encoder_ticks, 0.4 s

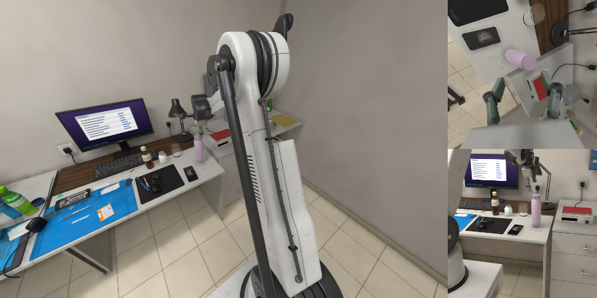R joints 12 35 121 0 64 89, 833 -169 313, 42 -8 -90, 89 -17 43, 80. Torso joints 360. Camera 52 152 800, 66 -44 -61, -55 -84 0
2184,2451,3424,2052,2780,3056,80,360

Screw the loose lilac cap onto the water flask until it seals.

done
